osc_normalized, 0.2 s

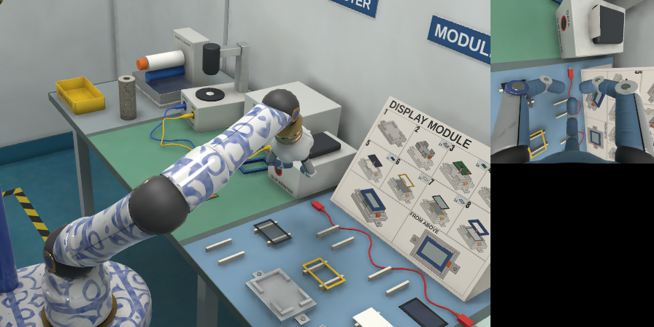R 580 -47 153, 50 31 -81, 80 -52 30, 24, tips 0 -20 133, 17 10 133, -17 10 133. Base. Camera -154 -949 847, 47 72 -52, 86 -51 6

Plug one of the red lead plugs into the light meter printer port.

[0.000, 0.000, 0.000, 0.000, 0.000, 0.000, 0.65, 0.000, 0.000, 0.000, 0.000, 0.000, 0.000, 0.000, 0.000, 0.000, 0.006, -0.098, 0.000]
